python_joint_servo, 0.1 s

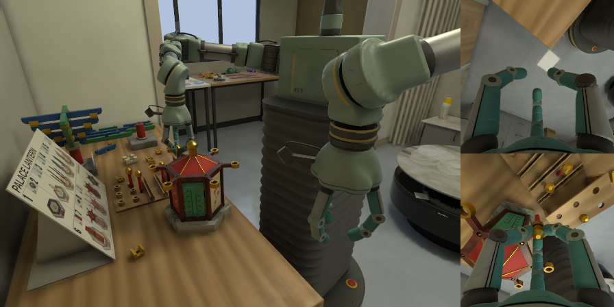R joints 103 43 -110 108 -115 94 26, 482 -229 190, 1 -5 -100, -99 -16 -1, 14, tips 0 -15 145, 15 9 146, -10 7 146. L joints 118 49 -127 92 -99 89 -116, 519 345 241, 0 0 -100, -58 -82 0, 40, tips 0 28 146, 24 -14 146, -24 -14 146. Torso joints 375. Base. Camera 866 497 532, -58 -70 -41, -76 65 -2
right.servo_j([1.790, 0.748, -1.920, 1.881, -2.006, 1.638, 0.453])
right.gripper.move(0.014)
right.move_thumb(0.000, -0.015, 0.145)
right.move_index(0.015, 0.009, 0.146)
right.move_middle(-0.010, 0.007, 0.146)
left.servo_j([2.056, 0.856, -2.213, 1.614, -1.722, 1.554, -2.025])
left.gripper.move(0.040)
left.move_thumb(0.000, 0.028, 0.146)
left.move_index(0.024, -0.014, 0.146)
left.move_middle(-0.024, -0.014, 0.146)
torso.move(0.375)
base.move(0.000, 0.000, 0.000)

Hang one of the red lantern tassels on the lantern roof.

right.servo_j([1.793, 0.747, -1.919, 1.880, -2.003, 1.640, 0.451])
right.gripper.move(0.015)
right.move_thumb(0.000, -0.016, 0.145)
right.move_index(0.016, 0.010, 0.146)
right.move_middle(-0.011, 0.008, 0.146)
left.move_index(0.025, -0.015, 0.146)
